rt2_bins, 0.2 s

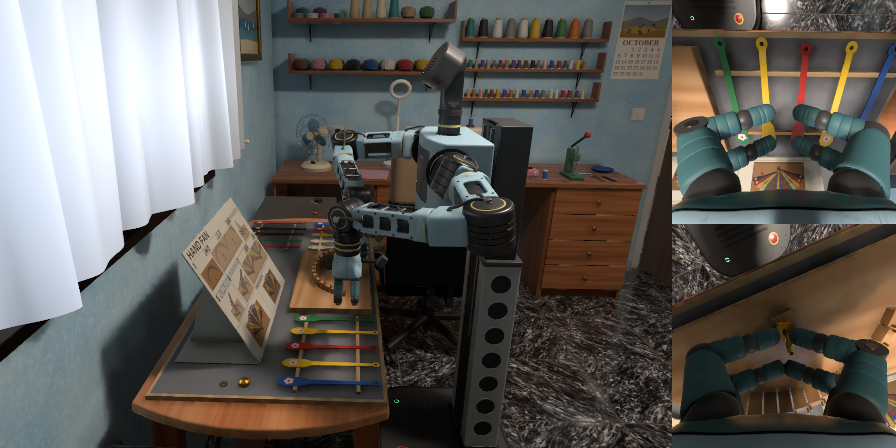R 311 22 51, 5 13 -99, 34 93 14, 7, tips 19 -11 109, 19 13 110, -19 7 108, -19 -7 108. L 326 360 114, 0 0 -100, 0 100 0, 14, tips 19 15 109, 19 -15 109, -19 -15 109, -19 15 109. Base. Camera 320 1376 662, 3 -95 -32, -100 -3 1

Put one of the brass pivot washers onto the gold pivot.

0 128 128 124 128 128 128 255 128 128 128 128 128 128 128 128 128 128 128 128 128 128 128 128 128 128 223 128 128 128 128 128 128 128 128 128 128 128 128 128 128 128
